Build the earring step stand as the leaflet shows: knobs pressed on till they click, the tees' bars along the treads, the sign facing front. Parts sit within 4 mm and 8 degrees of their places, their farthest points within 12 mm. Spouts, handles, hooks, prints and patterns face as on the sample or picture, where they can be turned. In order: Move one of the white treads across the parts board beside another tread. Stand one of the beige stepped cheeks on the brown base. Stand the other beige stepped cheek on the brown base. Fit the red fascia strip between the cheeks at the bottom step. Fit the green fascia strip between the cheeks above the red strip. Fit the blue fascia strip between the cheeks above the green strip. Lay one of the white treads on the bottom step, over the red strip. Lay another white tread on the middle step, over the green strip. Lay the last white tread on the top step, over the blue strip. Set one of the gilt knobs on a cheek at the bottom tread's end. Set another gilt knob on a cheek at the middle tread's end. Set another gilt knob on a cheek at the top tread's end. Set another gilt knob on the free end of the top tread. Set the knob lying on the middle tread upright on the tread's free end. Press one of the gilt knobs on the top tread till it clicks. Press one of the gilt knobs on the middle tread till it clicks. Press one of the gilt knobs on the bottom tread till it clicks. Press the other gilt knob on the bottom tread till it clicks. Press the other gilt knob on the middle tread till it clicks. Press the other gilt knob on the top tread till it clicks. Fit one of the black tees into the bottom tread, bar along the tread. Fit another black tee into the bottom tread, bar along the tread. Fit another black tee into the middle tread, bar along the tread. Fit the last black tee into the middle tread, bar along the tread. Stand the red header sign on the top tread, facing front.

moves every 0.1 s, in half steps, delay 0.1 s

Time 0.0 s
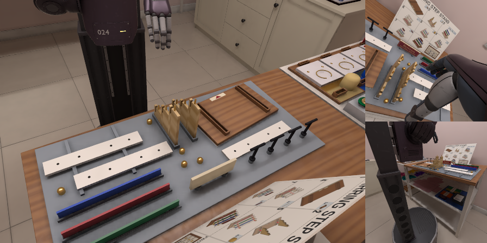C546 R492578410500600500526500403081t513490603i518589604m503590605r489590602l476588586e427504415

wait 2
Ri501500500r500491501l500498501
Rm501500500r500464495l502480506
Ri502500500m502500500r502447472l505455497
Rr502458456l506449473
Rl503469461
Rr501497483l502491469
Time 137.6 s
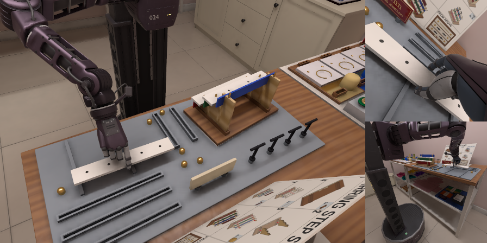C546 R469636352500600500548500412016t518532605i517584605m505537562r492534555l482533550e406567408

R503478503
R505456505
R517432512500498500500
R532414519
R547410529500496500500
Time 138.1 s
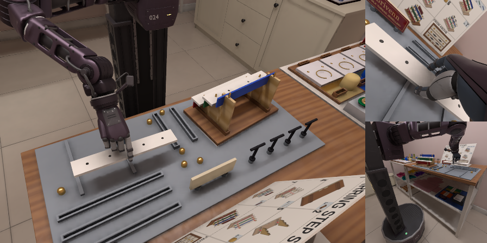C546 R471625354500600500548500412016t518532605i517584605m505537562r492534555l482533550e405565409

R561416536
R575428543500496502500e534458487
R582440547e547460482
R587450552500496500500e553460482
R590458554
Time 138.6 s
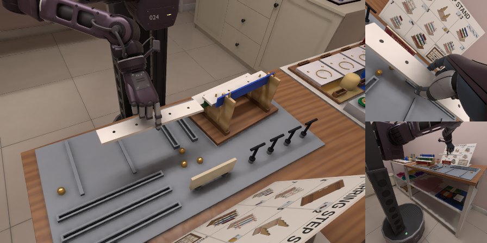C546 R489606364500600500551500414016t518532605i517584605m505537562r492534555l482533550e412555407

R590464554500496500500
R594468555
R595474556500496500500
R595478558e585470493
R595480556e588470498
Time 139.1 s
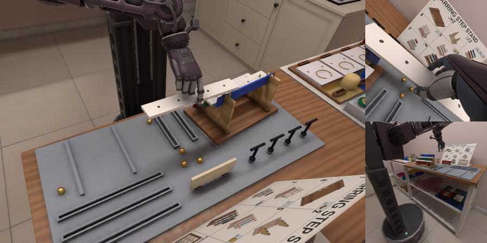C546 R513598378499600500553500415016t518532605i517584605m505537562r492534555l482533550e431547402

R595482556500498498500e592474504
R595484558500496498500e593478509
R595486556500496500500
R595490556500496500500
R595496558500496500500
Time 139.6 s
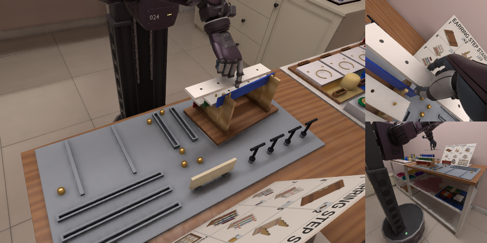C546 R539594393499600500555501417016t518532605i517584605m505537562r492534555l482533550e456540404

R590506556500496498500e588490531
R580516548e582488537
R554524534e558498527
R525528518500498500500
R506520507
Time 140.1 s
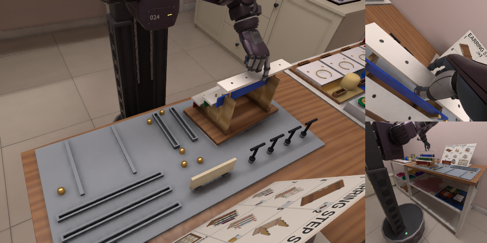C546 R558598404500600500557500418016t518532605i517584605m505537562r492534555l482533550e478539411

hold
hold
R500498502
hold
R498506500502498500500
R494514501504496499500
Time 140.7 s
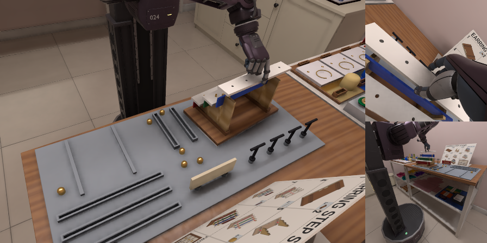C546 R558600404500600501558501418016t518532605i517584605m505537562r492534555l482533550e479541411

R494520501504498499500
R499524502
R500526502
R501524504
R501514504
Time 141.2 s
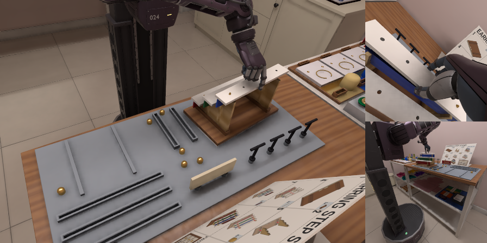C546 R558605404500600503559502419016t518532605i517584605m505537562r492534555l482533550e478544409

hold
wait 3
Rt500499500i500496501
R500494502t500501500i500500501
R500482502t500498500i500502500
R499468502t500497499i500504499
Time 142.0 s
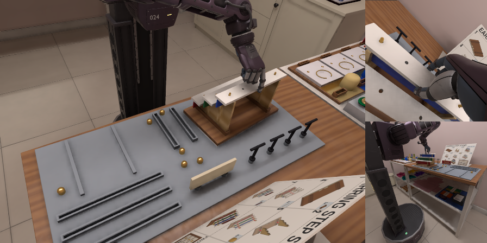C546 R558607404500600503559502419018t518530606i517584605m505537562r492534555l482533550e479545409

R499462502t499484499i499508498
R500466502t497465499i497505499
R500480502t497469500i497501500
Rt497480499i497498501
hold
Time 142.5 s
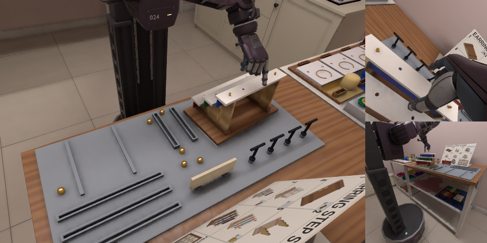C546 R558599404500600503559502419051t515501606i515591603m505537562r492534555l482533550e478542410

Ri499498501
Rt499500500i499495502
hold
hold
R499500504
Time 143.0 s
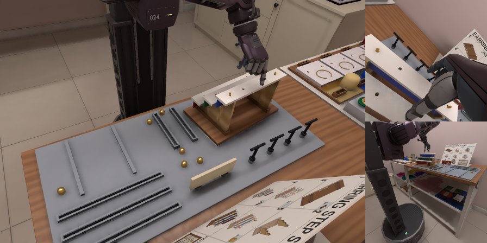C546 R558599404500600503559502419054t513494605i513585605m505537562r492534555l482533550e477542410

Ri500499500
hold
R500498502
hold
R497496503500496500500t500510500i500488500e496492501
R492490502498490500500t500511500
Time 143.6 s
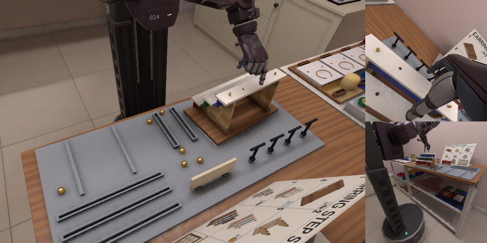C546 R557599404500600503559502419052t513495605i513583605m505537562r492534555l482533550e477542410

R475492498496482499500t500509499i500489500
R447500493493476498500t500508499i500495500
R438508493493470498500t500508500i500495500
R454510497493466498500t500504500i500496500
R469510502493464498500t500503500i500496500
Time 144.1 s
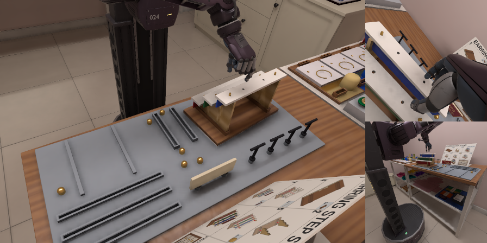C546 R547599403502600498575498433029t513511605i513568605m505537562r492534555l482533550e466541406

R476508502491464496500e451508488
R473508499491464496500t500507499i501492499m500500499r500500499l500500499e452508489
R471510499493464498500t500502500i500497500m500500501r499500500l501500500
R468512498493464498500i500502500m500500501r500500501
R468512498491466498500r500500501l500500501
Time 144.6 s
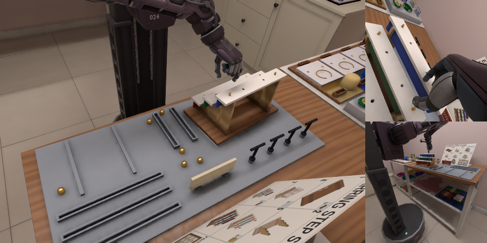C546 R540602402506599492592491462021t513515604i513562605m505537562r491534555l482533550e452544402

R467514500491466498500
R465516499493464498500
R462516497493464498500
R462516497493464498500e455506503
R460518498491462498500
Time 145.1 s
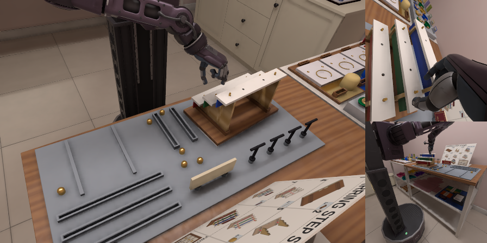C546 R530606400512598488599487494024t513514605i513565605m505537563r492534556l482533550e439548401

R460518498491464496500
R458520496491464496500
R455522495491464498500
R455520495491464498500
R458520496491462498500
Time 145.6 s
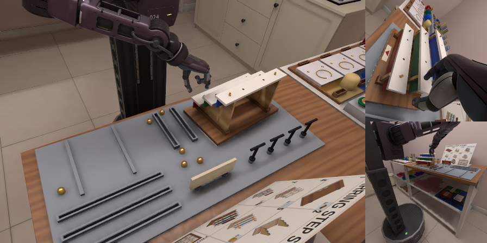C546 R519612399519597485595485527024t513514605i513565605m505537563r492534556l482533550e427554401

R458520496491462498500
R460520496491462498500
R462520497491464496500
R462520497491464496500
R464520497491464496500
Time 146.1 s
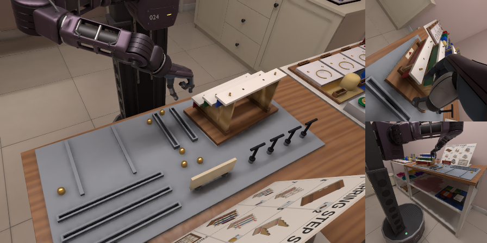C546 R508617397527595486580486558024t513514605i513565605m505537563r492534556l482533550e417566403

R466518496493462498500
R468518496493464498500e492514502
R468518496491464498500e494506501
R470518497491464498500
R472518497491464496500
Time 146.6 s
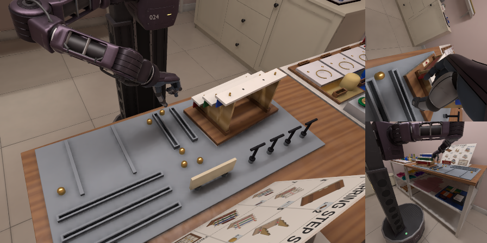C546 R499622396534593489556489582024t513514605i513565605m505537563r492534556l482533550e413571404

R472518497491464496500
R474518496491464498500
R468524498491464498500
R455538495491464498500
R449546492491466498500
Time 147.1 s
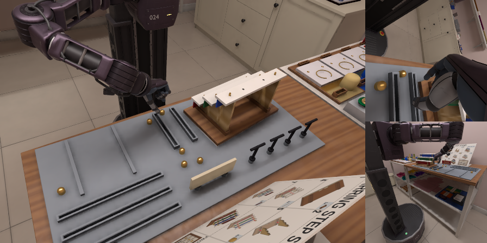C546 R491628395540591494526495596024t513514605i513565605m505537563r492534556l482533550e414574404

R455550495491466498500
R472546497493472498500
R490536501496482499500e511506495
R496522501496490501500
hold
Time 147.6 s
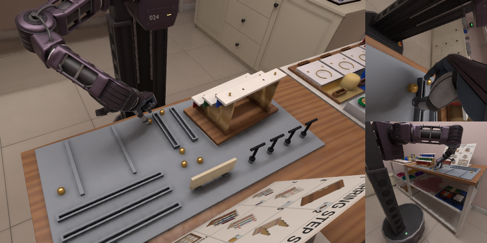C546 R483639393543590499502500600024t513514605i513565605m505537563r492534556l482533550e414578404

R500500502
hold
R502498501500500500500
R502504501t500506500i500495500
R505514503
R505520503i500495500
R503522503t500504500i500495500
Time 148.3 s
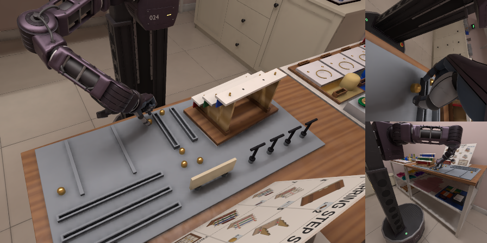C546 R483641393543590499501500600019t513518605i513562605m505537563r492534556l482533550e415579404

R500516502t500504500i500495500
Rt500504500i500495500
Rt500505500i500494500
Rt500505500i500494500
R502504500500500502500t500505500i500493500
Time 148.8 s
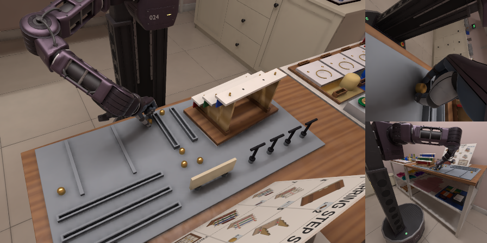C546 R483644394543590499501500600012t512523605i512558606m505537563r492534556l482533550e416580404

R502504500t500505500i501491500
R502504500500500500500t500505500i501490499
Rt500502499i501492498
R502496500500502500500t501507497i502488496m500500499r500500499l501500499
R502480500498506500500t502513495i503482494m500500497r500500497l501500498
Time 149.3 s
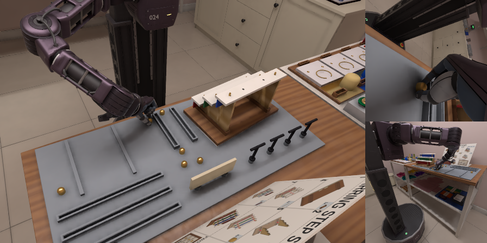C546 R483644394543590500501499600006t512527605i512555607m505537563r492534556l482533550e416580404

R506456500498514500500t502516495
R512434505500522500500m500500497r500500497l501500498
R521426511500530500500m500500497l501500498
R531428515500534500500r500500498e481468507
R541438516500536500500m500500497r500500498l500500498
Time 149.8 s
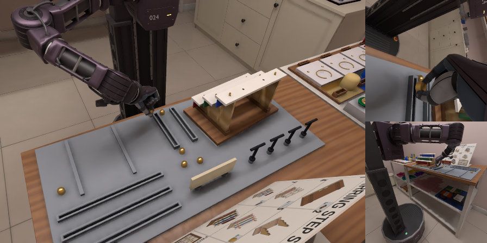C546 R486632394542591493516500599004t512527604i513551606m505537559r492534552l483533547e411576405

R552448520500536500500
R563456521500534500500m500500497r500500498l500500498
R572464525500534500500
R579474527500536500500m500500498r500501498l500501498
R584480530500536500500t502517494i503484494m500500498e549470481
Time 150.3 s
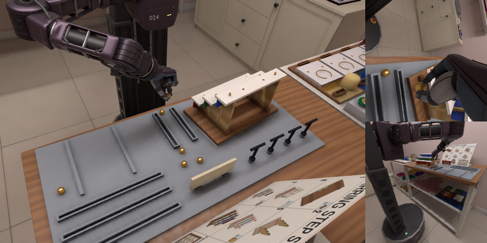C546 R500619399537591480546500589004t512528605i513551606m505537555r492533550l482533545e413570404

R581486527500536500500m500501498
R574492525500536500500r500501499l500501499
R568498524500534498500t502516495
R564506525500530498500
R551516520501524498500
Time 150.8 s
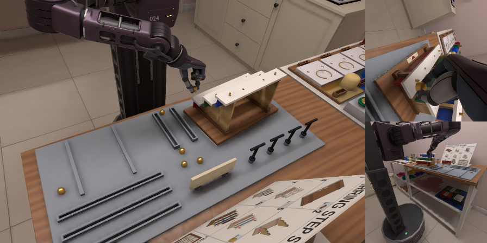C546 R520616405529591469572501569004t513528604i514551606m505538553r492535548l482534543e428561400

R532524513500516500500r499501499
R512522505500510500500
R503512503
hold
hold
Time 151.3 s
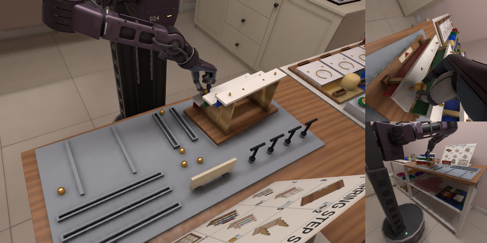C546 R527620407525591466581500559004t512528605i514551606m505538553r491536547l482535543e436560398

hold
R500500500501500498500t503516494
R500502498503500495500
R500502498505500495500
R502502500
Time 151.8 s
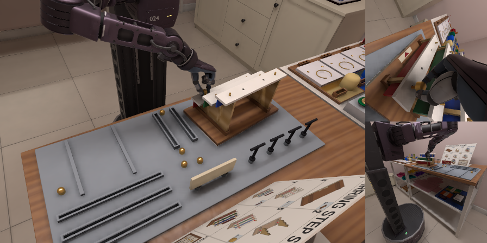C546 R527621407527591467581497559000t514533603i514545604m505538553r491536547l482535543e435561398

R502508501501500498500t500508497i501491496
R500512502
R500514502t498498502i499501502m500498510r500498509l500498507
R500514502t499499502
R500510502500500502500t499497502i499503501
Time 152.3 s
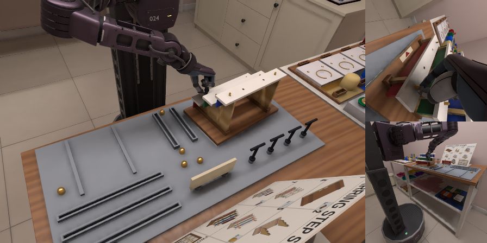C546 R527623407529590469581495559000t513534603i514544605m506536558r491534552l482533546e435563398

R500506502t502502499i501495497m500501502r500500501
Rt503508497i502491496m500500498r500500498l501501498
Rt503509496i502490496
Rt503511496i502488496m500500497r500500497
Rt503511496i502488495m500500497l500500498
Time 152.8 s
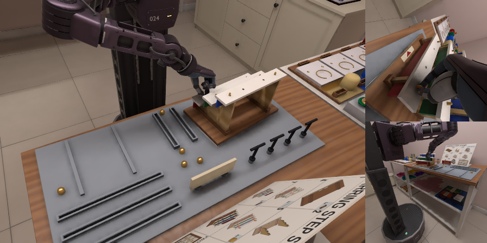C546 R528624406528591469581495559000t512534603i514545605m506536560r491534554l482533548e435564398

Rt502508497i501490496m500500498
Rt501502500i500497499m500500501r500500501l501500500
R497498505t501496501i500503500m500500502l500500501
Rt502494501i500505500
Rt502492501i500506500
